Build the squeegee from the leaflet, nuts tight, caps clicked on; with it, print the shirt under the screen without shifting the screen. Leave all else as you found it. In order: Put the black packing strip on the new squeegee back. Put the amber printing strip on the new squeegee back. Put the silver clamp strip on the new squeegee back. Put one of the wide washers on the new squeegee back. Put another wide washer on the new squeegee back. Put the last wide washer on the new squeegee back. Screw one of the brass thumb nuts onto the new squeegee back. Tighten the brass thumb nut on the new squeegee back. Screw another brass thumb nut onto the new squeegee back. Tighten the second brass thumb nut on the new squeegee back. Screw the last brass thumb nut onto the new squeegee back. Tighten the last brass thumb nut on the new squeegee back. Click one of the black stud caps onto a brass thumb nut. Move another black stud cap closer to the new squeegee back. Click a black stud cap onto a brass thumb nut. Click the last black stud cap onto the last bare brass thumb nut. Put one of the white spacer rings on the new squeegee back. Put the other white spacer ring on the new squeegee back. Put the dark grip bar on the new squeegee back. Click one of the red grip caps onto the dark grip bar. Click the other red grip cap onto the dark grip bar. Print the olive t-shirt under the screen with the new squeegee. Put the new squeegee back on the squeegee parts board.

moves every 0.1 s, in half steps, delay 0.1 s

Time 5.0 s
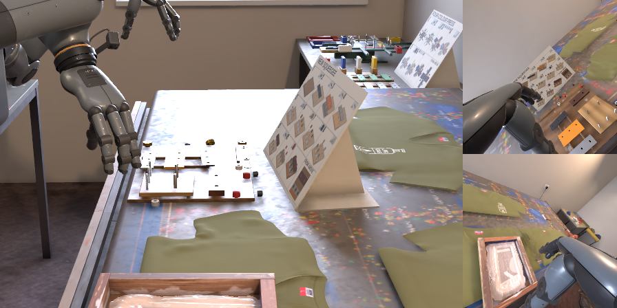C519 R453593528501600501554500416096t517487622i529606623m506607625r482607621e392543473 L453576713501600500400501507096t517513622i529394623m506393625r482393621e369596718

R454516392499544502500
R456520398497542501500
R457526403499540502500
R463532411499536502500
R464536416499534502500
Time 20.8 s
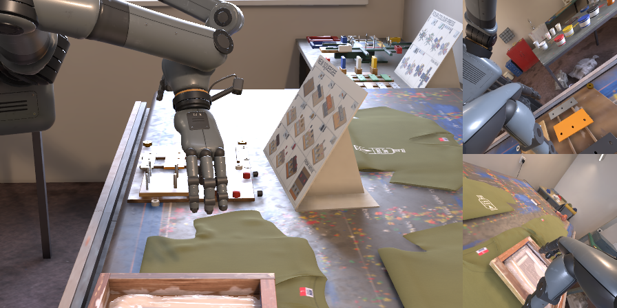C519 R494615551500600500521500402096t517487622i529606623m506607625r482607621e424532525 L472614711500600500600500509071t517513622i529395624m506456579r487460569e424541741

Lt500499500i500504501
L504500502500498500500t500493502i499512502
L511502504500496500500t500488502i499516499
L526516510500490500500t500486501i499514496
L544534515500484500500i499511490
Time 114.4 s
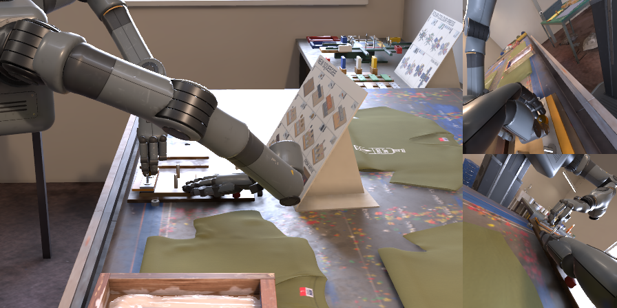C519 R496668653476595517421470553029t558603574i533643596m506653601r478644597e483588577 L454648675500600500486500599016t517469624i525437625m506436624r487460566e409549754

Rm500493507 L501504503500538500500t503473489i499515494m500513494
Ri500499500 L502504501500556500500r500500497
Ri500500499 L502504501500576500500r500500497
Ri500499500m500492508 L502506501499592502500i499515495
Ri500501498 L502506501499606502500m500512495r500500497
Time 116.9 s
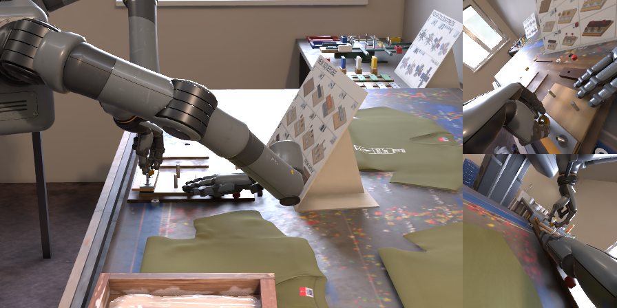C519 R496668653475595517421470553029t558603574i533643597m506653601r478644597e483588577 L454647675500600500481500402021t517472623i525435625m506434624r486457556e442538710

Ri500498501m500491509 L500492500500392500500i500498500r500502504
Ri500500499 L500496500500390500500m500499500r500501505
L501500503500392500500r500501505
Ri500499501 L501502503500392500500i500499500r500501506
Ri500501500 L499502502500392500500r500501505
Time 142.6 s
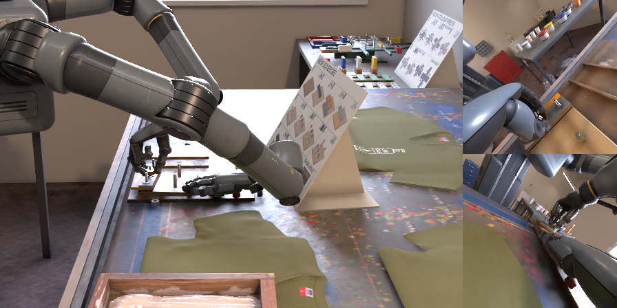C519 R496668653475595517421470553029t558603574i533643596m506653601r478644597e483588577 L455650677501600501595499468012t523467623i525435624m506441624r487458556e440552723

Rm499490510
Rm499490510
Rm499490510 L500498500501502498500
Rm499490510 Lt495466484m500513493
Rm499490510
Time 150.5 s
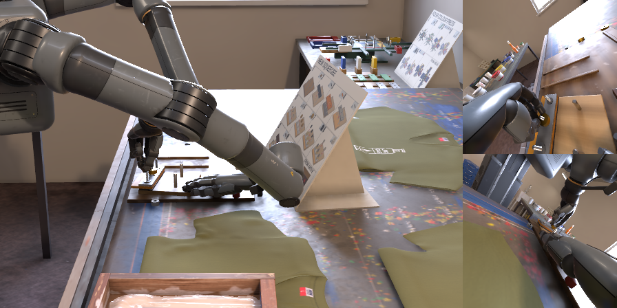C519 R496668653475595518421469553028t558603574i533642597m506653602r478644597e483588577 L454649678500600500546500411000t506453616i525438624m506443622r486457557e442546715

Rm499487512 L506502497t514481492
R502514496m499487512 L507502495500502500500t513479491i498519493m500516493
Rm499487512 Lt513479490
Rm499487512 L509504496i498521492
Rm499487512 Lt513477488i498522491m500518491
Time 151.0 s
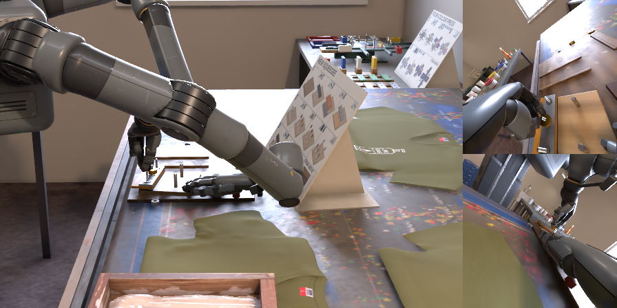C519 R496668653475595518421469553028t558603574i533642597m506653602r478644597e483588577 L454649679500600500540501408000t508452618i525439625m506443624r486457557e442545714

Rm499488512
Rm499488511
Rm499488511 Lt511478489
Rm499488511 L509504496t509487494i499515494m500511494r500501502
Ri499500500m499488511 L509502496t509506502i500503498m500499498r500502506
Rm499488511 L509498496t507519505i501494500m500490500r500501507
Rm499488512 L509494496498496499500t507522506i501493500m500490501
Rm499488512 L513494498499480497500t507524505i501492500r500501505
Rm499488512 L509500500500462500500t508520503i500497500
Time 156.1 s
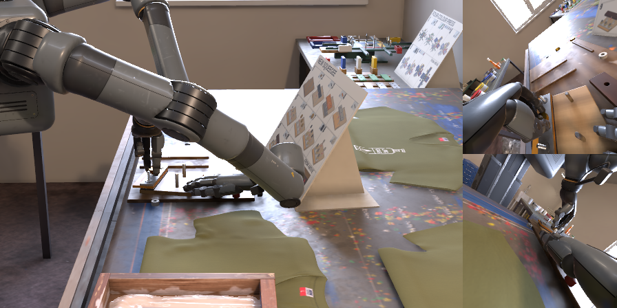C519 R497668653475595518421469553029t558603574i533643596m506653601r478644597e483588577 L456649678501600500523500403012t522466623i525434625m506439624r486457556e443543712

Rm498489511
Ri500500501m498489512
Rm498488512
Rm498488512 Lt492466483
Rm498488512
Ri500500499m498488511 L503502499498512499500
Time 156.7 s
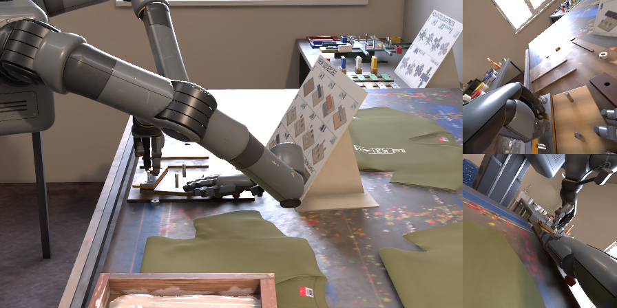C519 R497668653475595518421469553029t558603574i533643596m506653602r478644597e483588577 L456649678501600500523500403013t521466623i525434625m506439624r486457556e443543712

Rm498490510 L502502501498522499500i498525490m500516492
Ri500499500m498490510 L505500498498524499500t515474487i498521492m500513493
Ri500500501m498489510 L506500497500522500500t515481491i499516494
R500512500m498489511 L504500497500514500500i500506499m500515493
Rm498489511 Lt512487494i500503500m500515493
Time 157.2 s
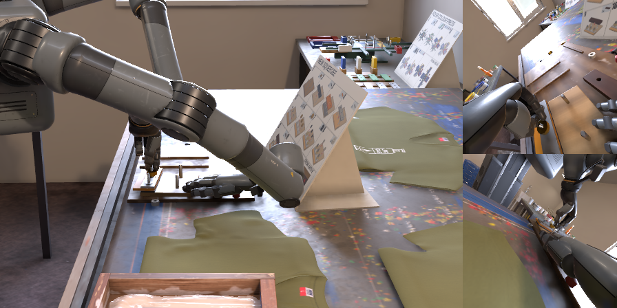C519 R496668653475595518421469553029t558603574i533644596m506653601r478644597e483588577 L456649678501600500507500400000t508447616i524452619m506442623r486457556e442541711

Ri500500499m498489511 Lt510490496i500501500m500514493
Ri500499500m498488511 Lt509494499i500500501m500513495r500501501
Rm498488511 Lt508499501i500498502m500512496r500501502
Ri500499501m498489511 Lt507503502i500496502m500510496r500501503
Ri500500499m498488512 Lt506506504i500495503m500508497r500501503
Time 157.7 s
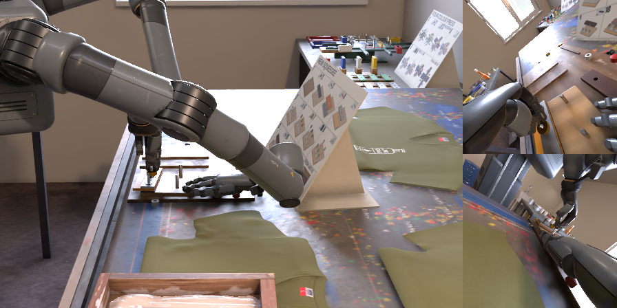C519 R496668653475595518421469553028t558603574i533642597m506652602r478644597e483588577 L456649678501600500506500400000t511447617i524452621m506441626r487458558e442541711

Ri500501498m498488512 Lt506508504i501494502m500507497r500501503
Ri500501498m498489511 Lt503508504i500494502r500501503
Rm498489511 Lt502512504i501492502m500503497r500501503
Ri500501497m498490510 L504504497t501520505i501487503m500497498r500501504
Ri500501497m498490510 L504500497t500525505i501484502m500493498r500500504
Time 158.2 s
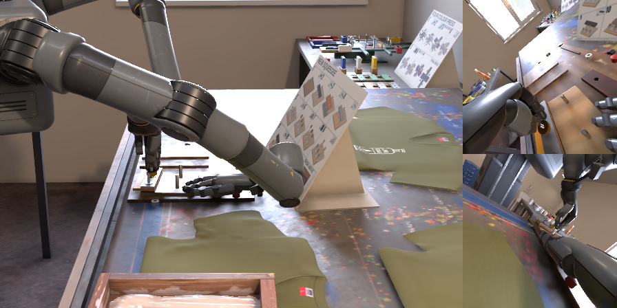C519 R496668653474595518421469553028t558603574i533642597m506652602r478644597e483588577 L456649679501600500506500400000t512449617i524444623m506439625r487460563e442541711

Ri500501496m498490510 L503494495500498500500t500527506i501489501m500493499r500500504
Ri500502495m498490510 L503496490499482502500t502528506r500500502
Ri500502495m498490510 L504498489500462500500t505527505
Ri500500499m498490510 L504500489498446499500t507526504
Ri500498503m498490510 L504502489498436499500t507525503
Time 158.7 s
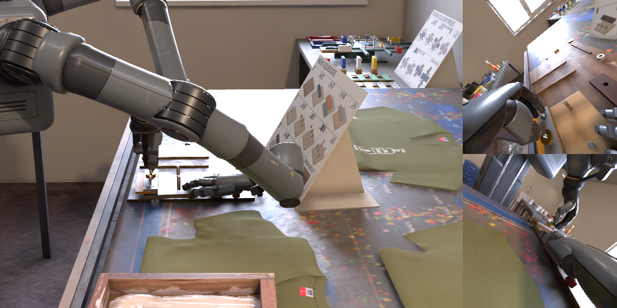C519 R496668653475595518421469553029t558603574i534644592m506653602r478644597e483588577 L456647677501600500530500405021t517471622i525433624m506433624r487460567e442543713

Ri500498504m498490510 L501502489499432502500t504521502
Ri500498504m498489511 L499502490501434503500t502509501
Rm498489511 L497500494502442501500t497491500
Ri500499502m498488512 L497500494500450500500t496485499
Rm498488512 L497500496500470500500
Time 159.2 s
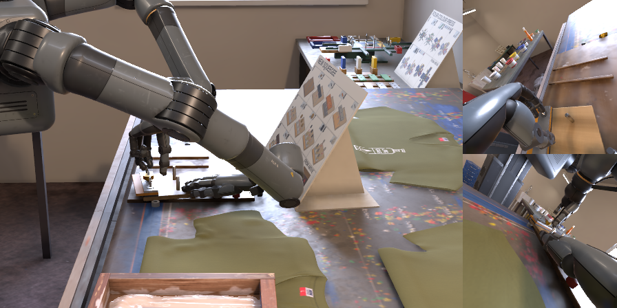C519 R496668653475595518420469552029t558603574i533643596m506654600r478644597e483588577 L456647675500600501576500435032t518481624i525433624m506432624r487460567e442549717

Ri500499501m498488512 Lt499493499
Ri500499501m498488512
Rm498488512
Ri500499502m498487513
Rm498487513
Rm498487513
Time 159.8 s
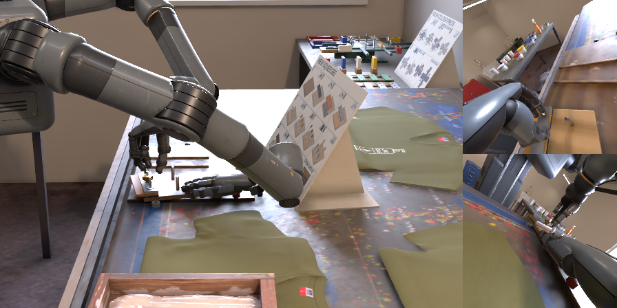C519 R496668653475595518420469552030t558603574i533644596m506654600r478644597e483588577 L456647675500600501578500438025t517475623i525433624m506432624r487460567e442550717

Ri500497503m498487513
Ri499496504m498487513 L498502495t500499500i500502500m500502500
Ri500497503m498486513 L493510471t500497500i500504500m500504500
Ri500499501m498486513 L490518449t500496500m500504500
Rm498487513 L492516457i500504500m500504500
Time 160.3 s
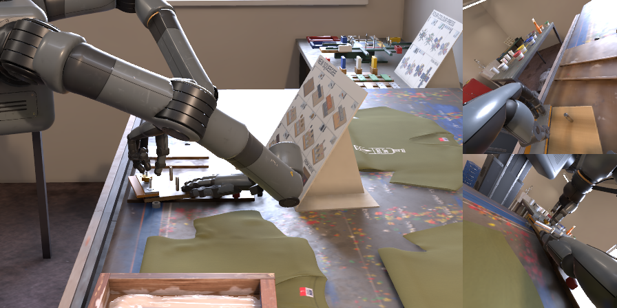C519 R496668653475595518420469552029t558603574i533643597m506653601r478644597e483588577 L454648670500600501578500438019t517472623i525438624m506436624r487460567e444552714

Rm498487513 Lt500497500i500503500m500504500
Rm498487513 Lt499501500i500504500m500499500
Rm498486513 L501500503497500501500i500504500
Ri500498501m498486513 Li500504500m500499500
Rm498486513 L503500499500504500500t500498500i500499500m500501500
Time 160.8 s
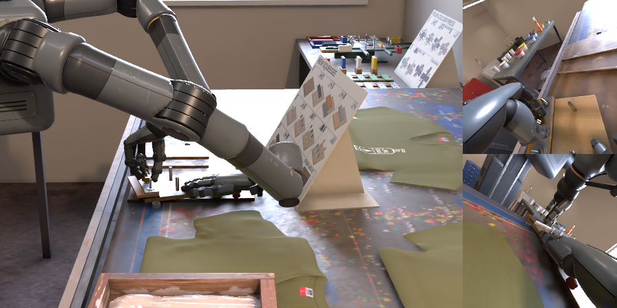C519 R496668653475595518420469552029t558603574i533643596m506653601r478644597e483588577 L454649667500600500579500438018t517473624i525441625m506436625r487460567e444553713

Ri500498501m498486513 L503502499500522500500t501486497i500504498m500506498r500500498
Ri500497503m498486513 L502502501500544500500t502480494i499508496m500509496r500500497e506480473
Ri500498502m498486513 L502500501500554500500t501480493i499510496m500509496
Ri500499502m498486513 L500500500500554500500t501477492i499511496m500510496r500500497
Rm498486513 L500500500500534500500t500475491i499512496m500512495r500500497
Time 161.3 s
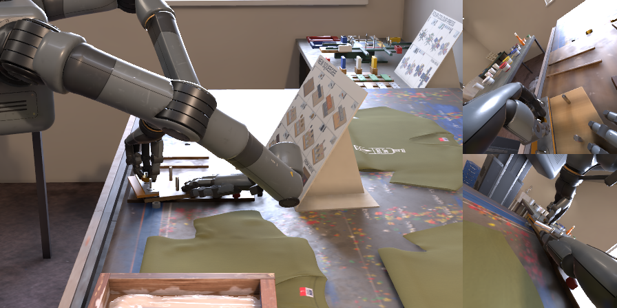C519 R496668653475595518420469552029t558603574i533642596m506653601r478644597e483588577 L454650667500600500552500414012t520469623i524442624m506438624r487460564e445549707

Rm498486514 Lt499472489i499514495m500513494
Ri500498503m498486514 Lt498469486i499516493m500515493r500500497
Ri500498502m498486514 L501500503500502500500t499466484i499517493m500517492
Ri500499502m498485514 Lt498466484r500500497
Rm498486513 Lt498467484i499516493r500499498
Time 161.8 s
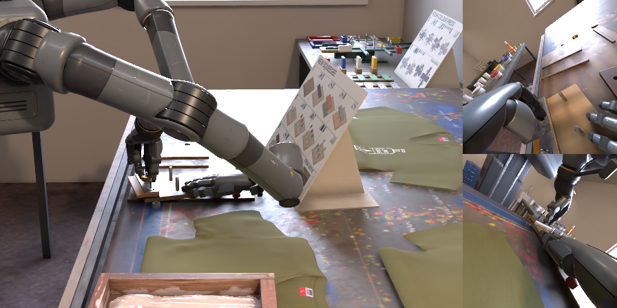C519 R496668653475595518420469552029t558603574i533643596m506653601r478644597e483588577 L454649667501600500547499412010t521468623i524443624m506438624r487460559e445548707

Rm498486513 Lr500499498
Ri500500501m498485513 L499500502
Ri500499501m498485514 L499500502500502500500
Rm498485514 L499500502500514500500t497467484r500499499
Ri500498502m498485514 L500500500500526500500
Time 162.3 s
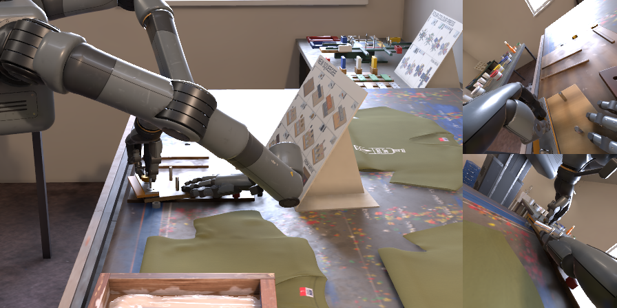C519 R496668653475595518420469552029t558603574i533643597m506653601r478644597e483588577 L454649667501600500544499410010t521468623i524443624m506438624r487458557e445548706

Ri500499501m498485514 L500500500500532500500
Ri500498501m498486514 L500500500500530500500
Ri500499500m498486514 L496498500501520503500t497472486i499507496m500519490r500499500
Ri500500499m498486514
Ri500500499m498486513
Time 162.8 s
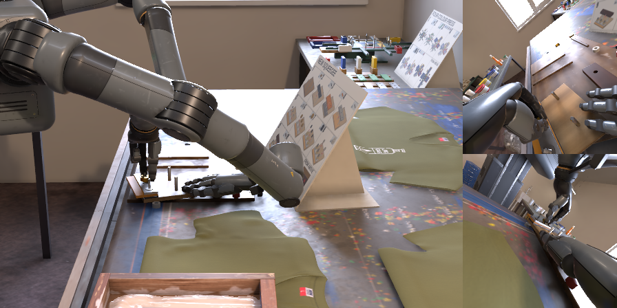C519 R496668653474595518421469552028t558603574i533642597m506653602r478644597e483588577 L455649667500600500525500403002t519464622i524452620m506438624r486457557e445546704

Ri500500499m498486513 L493500501500500500500
Ri500500499m498486513
Ri500500498m498486512
Ri500501497m498486512
Ri500501496m498486513 Lt496473487
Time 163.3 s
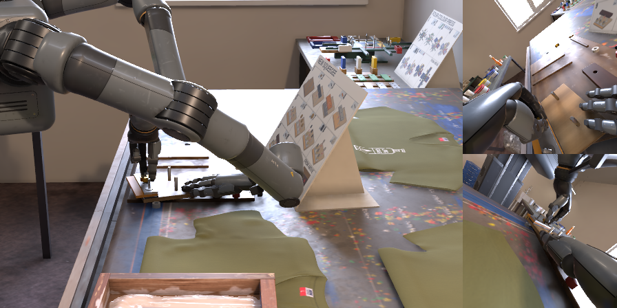C519 R496668653474595518420469552029t558603574i533643595m506653601r478644597e483588577 L455650667501600500525500403002t519464622i524452620m506438624r486457557e445546704

Ri500500498m498485514 Lt497480492i500504498m500515493
Ri499500500m498485514 L493498501t499493497i500501499m500505498
Ri500500501m498484515 L493496501t500501500i500499500m500499500
Rm498484515 L496492500t500501500i500499500m500499500
Ri500499502m498484515 L496490500499496502500t499501500i500498501m500498500
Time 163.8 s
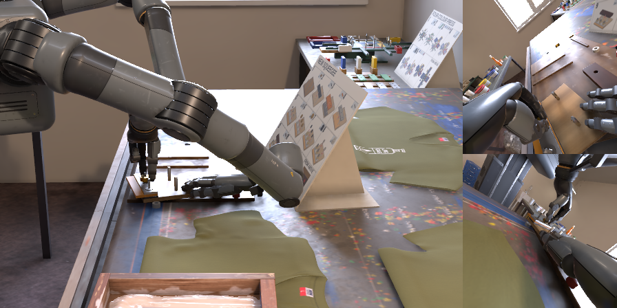C519 R496669653475595518420469552029t558603574i533644594m506654600r478644597e483588577 L455649667501600500525500403006t521466622i524451620m506436625r486457557e445545705

Ri500499503m498484515 L494492499499480502500t499501499i500497500m500498499
Ri500499502m498484515 L492496498500460500500t499505500i501491501m500495500r500501501
Rm498484516 L489496496500440500500t498506501i501485503m500497500r500501505
Ri500500499m498484516 L486492497501428503500t498506501i502481504
Ri500499501m498484516 L492494498501434503500t498504501i501483504r500501505
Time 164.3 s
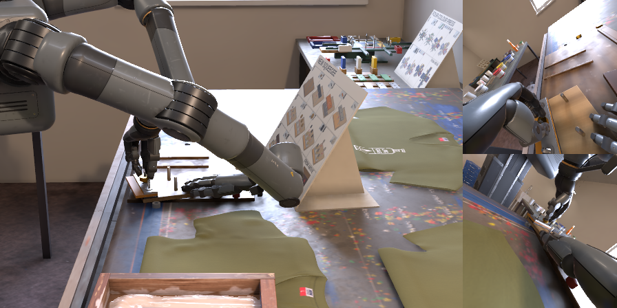C519 R496668653475595518420469552029t558603574i533643596m506653601r478644597e483588577 L452647666500600500561500421021t518472622i525436623m506432624r487458560e445548709

Rm498484515 L496496498500448500500i500494502r500501505
Rm498485514 L500498500500472500500t499501501i500501501
Rm498486514 Lr500501503
Rm498486513 Lr500501502
Rm498486513
Rm498485514 L502502501
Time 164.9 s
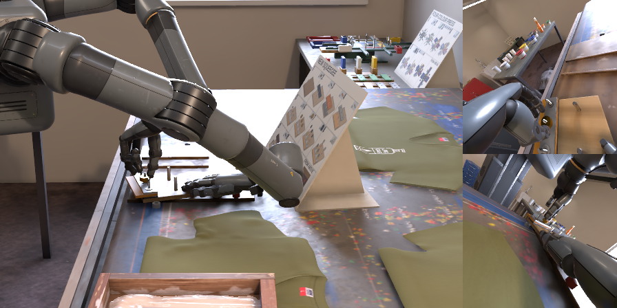C519 R496668653475595518421469552029t558603574i533643596m506653601r478644597e483588577 L452646666500600500578500438025t517474624i525432625m506432624r487460567e444550712

Rm498485513
Rm498484514
Ri500499501m498484514
Rm498484514
Rm498484514
Rm498484514
Rm498484514 L504502500
Ri500499501m498484515
Rm498484515
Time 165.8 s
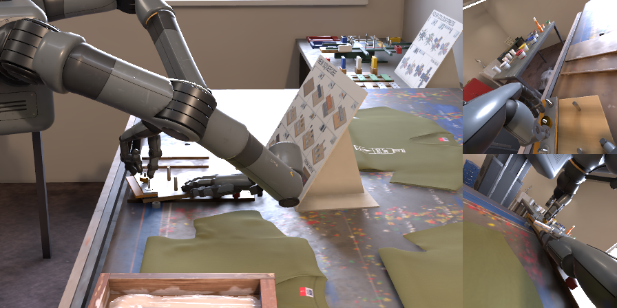C519 R496668653475595518421469552028t558603574i533643596m506652601r478644597e483588577 L452646666500600500578500438025t517474624i525432625m506432624r487460567e444551712

Rm498484515
Ri500499502m498484514
Rm498484514 L502498501
Rm498484514 L502496501500498500500
Ri500500501m498484514 L503486506498492499500
Rm498484514 L507472520496480498500
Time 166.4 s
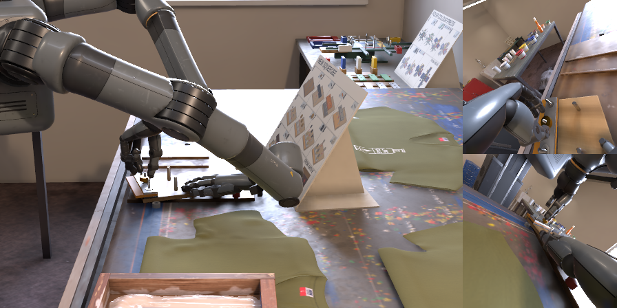C519 R496668653475595518421469552028t558603574i533643597m506652602r478644597e483588577 L452646666500600500579500439025t517474624i525432625m506432624r487460567e444550713

Rm498484515 L513458542492460498500t500501500i500499500m500499501
Rm498484515 L520446568486432497500
Ri500499501m498484515 L525444587480412498500m500499500e414474622
Ri500500499m498485514 L528452598478404502500
Ri500499500m498485514 L529468601477402505500
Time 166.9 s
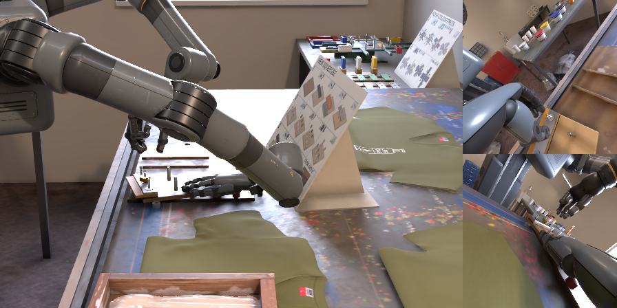C519 R496668653474595518421469552028t558603574i533642598m506652602r478644597e483588577 L457633681506599490599493491027t517475624i526431625m506431625r487460567e427544739

Ri500501499m498485514 L529486601473398508500
Rm498485514 L529498601472400510500
Ri500501498m498485514 L529502601472402514500
Rm498485514 L529504601470402518500e416526540
Ri500500499m498485514 L527504600467404518500e424526531
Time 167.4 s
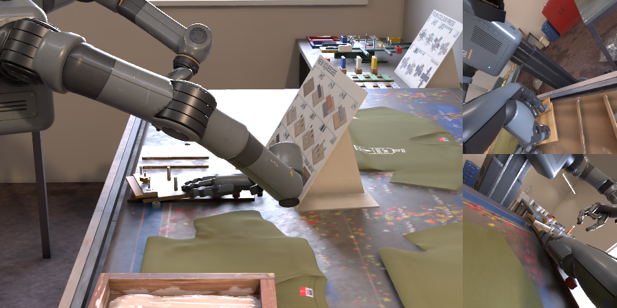C519 R496668653475595518421469552029t558603574i533643597m506653602r478644597e483588577 L465629707513595473566512574027t517475624i526431625m506431624r487460567e401551758

Ri500500498m498485514 L528504598465404522500e432528524
Rm498485514 L529506601463406525500e440526517
Ri500500497m498485513 L530506599461408529500
Ri500499499m498485513 L529504596462410532500
Ri500500501m498485513 L530508594461414533500
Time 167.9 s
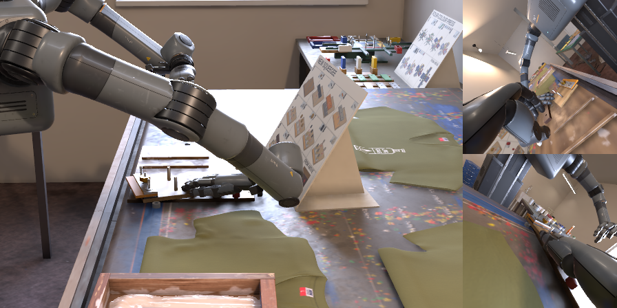C519 R496668653475595518421469552028t558603574i533642595m506653601r478644597e483588577 L473629733521588457481547586027t517475624i526431625m506431624r487460567e386558763

Ri500501501m498485514 L528516591460418535500
Ri500500501m498485514 L525532583461426533500
Rm498485514 L524550573465434531500
Rm498485514 L523566561469444531500e516528500
Ri500501500m498485514 L521576557469450531500e523538496
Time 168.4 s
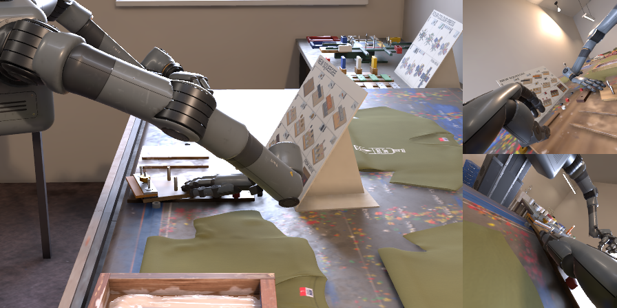C519 R496668653475595518421469552029t558603574i533643596m506653601r478644597e483588577 L479637756529578445421552532027t517475624i526431625m506431624r487460567e384565764

Rm498485514 L520574550473456528500e523540495
Ri500499501m498485515 L517570544478462524500
Rm498485515 L515552531483472518500
Ri500499500m498485515 L512532516490484510500
Ri500500501m498485514 L510514503497492505500
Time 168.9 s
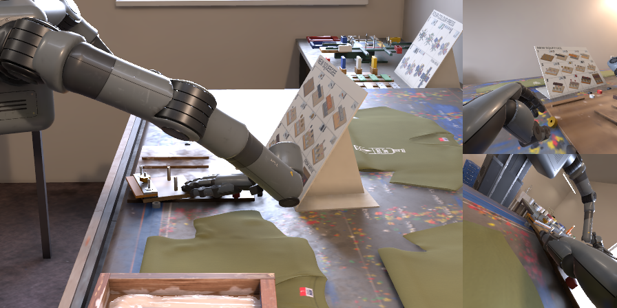C519 R496668653475595518421469552029t558603574i533643596m506653601r478644597e483588577 L483653769532572439406535492027t517475624i526431625m506431624r487460567e389574762

Rm498486513
Rm498486513 L504500497500500500500
Ri500499500m498485514
Rm498485514 L503502499
Rm498485514
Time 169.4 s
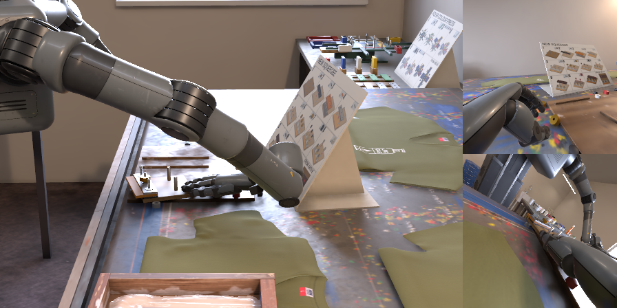C519 R496668653475595518421469552029t558603574i533643597m506653601r478644597e483588577 L484653768532572438406533490027t517475624i526431625m506431624r487460567e389574762

Rm498485514
Rm498485514
Ri500501498m498485514
Ri500501498m498485513
Ri500501498m498485513
Ri500501497m498485513 L505502496499502506500
Ri500501497m498486513 L512504491496506516500
Ri500501497m498485514 L521506482492514530500
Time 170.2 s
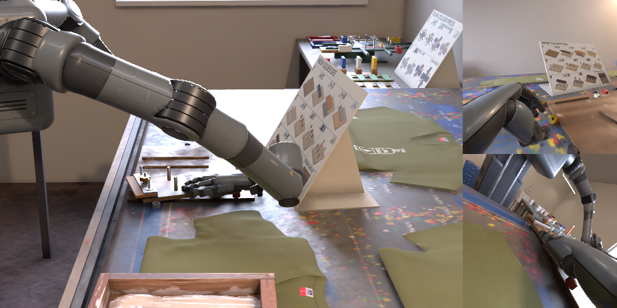C519 R496668653475595518421469552028t558603574i533642597m506652602r478644597e483588577 L484654767527573437404528492027t517475624i526431625m506431624r487460567e391574762

Ri500502496m498485514 L530510471487522543500
Ri500502495m498486514 L528514470489520540500
Ri500503494m498486513 L516516475494510524500
Ri500503494m498485514 L504514484497504510500e508514493
Ri500499501m498485514 L499510493
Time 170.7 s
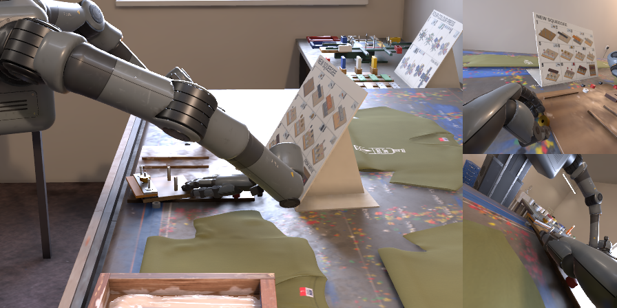C519 R496668653475595518421469552030t558603574i534645592m506654601r478644597e483588577 L488657760499571430400502503027t517475624i526431625m506431624r487460567e404576757

Rm498484515 L499508497t500495500i499507500m500504501
Rm498485514
Ri500498503m498485514 L500508496t500495500i499507499m500505500
Rm498485514 Lt500495500i499507500m500506500
Rm498485514 Lt500501500i500502500m500506500
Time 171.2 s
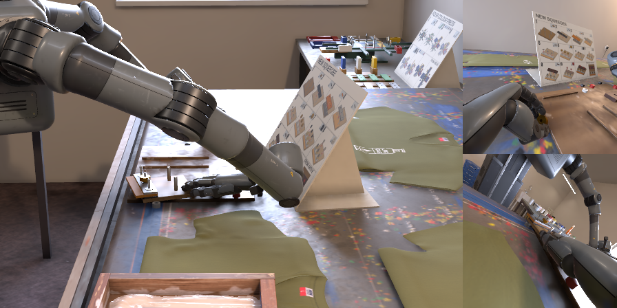C519 R496668653475595518421469552029t558603574i533643596m506653601r478644597e483588577 L488657760500572430400503503018t517471624i525438625m506434625r487460567e404577757

Ri500501500m498485514 Lt500501500
Ri500500501m498485514 Lt501495499i500504499m500502499
Rm498485514 Lt501487497i499507498m500504498r500500498
Ri500499501m498485514 Lt502482495i499510497m500507497r500500497
Rm498485514 Lt502482495m500508497
